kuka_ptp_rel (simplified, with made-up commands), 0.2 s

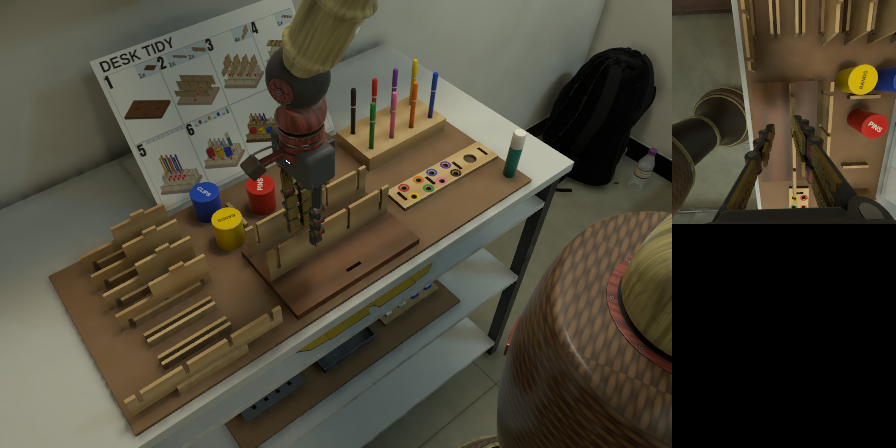R joints 0 20 38 94 0 27 111, 552 1 908, 0 0 -100, 93 -37 0, 30. Torso joints 309. Base. Camera 182 521 1604, 35 -58 -74, -86 -51 -1

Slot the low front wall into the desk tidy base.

PTP_REL {A1 -5.37, A2 0.74, A3 -0.43, A4 -1.06, A5 -0.55, A6 0.60, A7 5.87}
